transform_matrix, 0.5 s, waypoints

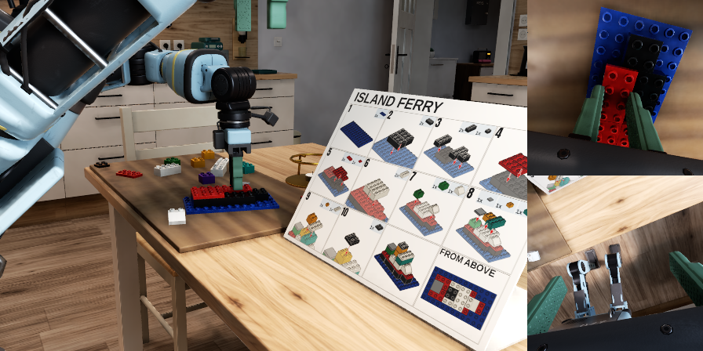R 417 -199 371, 0 0 -100, 0 -100 0, 110. L 508 190 56, 1 -1 -100, -14 -99 1, 25. Base. Camera 190 -823 341, 34 91 -25, 94 -35 0
right matrix: 1.000 0.000 0.002 0.417 0.000 -1.000 0.001 -0.199 0.002 -0.001 -1.000 0.371; gripper: 0.110
left matrix: 0.990 -0.138 0.013 0.508 -0.138 -0.990 -0.007 0.190 0.014 0.005 -1.000 0.056; gripper: 0.025
base: 0.000 0.000 0.000

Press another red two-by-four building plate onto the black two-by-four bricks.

right matrix: 1.000 0.000 0.000 0.419 0.000 -1.000 0.000 -0.199 0.000 0.000 -1.000 0.371
left matrix: 0.990 -0.138 -0.003 0.508 -0.138 -0.990 -0.001 0.190 -0.003 0.001 -1.000 0.054; gripper: 0.040
